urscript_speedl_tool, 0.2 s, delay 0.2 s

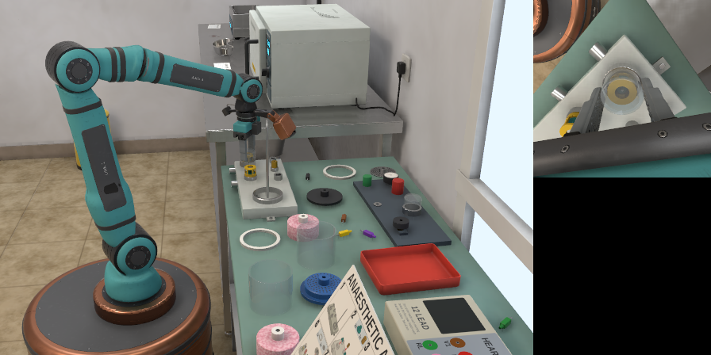R -71 772 1898, 0 100 0, 41 0 91, 49. Base. Camera 849, 0 41 91, 100 1 0

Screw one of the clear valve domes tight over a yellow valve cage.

speedl(in_tool([0.002, -0.001, 0.001, -0.01, 0.00, 2.02]), a=5)
rq_move(147)
set_base([0.000, 0.000, 0.00])
